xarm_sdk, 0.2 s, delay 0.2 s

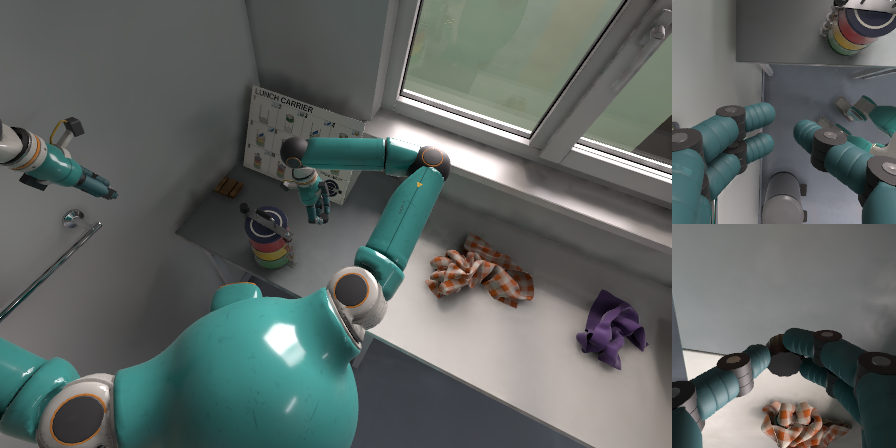R 338 -291 203, -17 -19 -97, 80 -60 -3, 13, tips 0 -18 145, 12 8 145, -12 18 147. L 385 138 474, 22 -23 -95, -78 -62 -3, 12, tips 0 15 145, 12 -14 147, -12 -14 147. Base. Camera -151 -88 997, 47 -24 -85, -41 -91 4
right.set_servo_cartesian([338.0, -290.5, 203.4, -178.5, 14.9, 53.7])
right.set_gripper_position(88)
right.move_thumb(0.0, -17.6, 144.8)
right.move_index(11.5, 7.6, 145.1)
right.move_middle(-11.5, 17.6, 146.8)
left.set_servo_cartesian([385.2, 138.2, 473.6, -178.1, -18.5, -52.3])
left.set_gripper_position(81)
left.move_thumb(0.0, 15.1, 145.2)
left.move_index(11.5, -14.0, 146.6)
left.move_middle(-11.5, -14.1, 146.8)
base.move(0.0, 0.0, 0.0)

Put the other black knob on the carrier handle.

right.set_servo_cartesian([319.2, -210.3, 228.5, -179.0, 17.7, 38.3])
right.set_gripper_position(0)
right.move_thumb(0.0, -6.6, 140.8)
right.move_index(11.5, 4.6, 144.1)
right.move_middle(-11.5, 4.1, 141.8)
left.set_servo_cartesian([385.1, 138.4, 473.6, -178.1, -18.5, -52.3])
left.set_gripper_position(80)
left.move_thumb(0.0, 14.6, 145.3)
left.move_index(11.5, -14.4, 146.7)
left.move_middle(-11.5, -13.8, 147.0)
base.move(0.1, 0.1, 0.0)
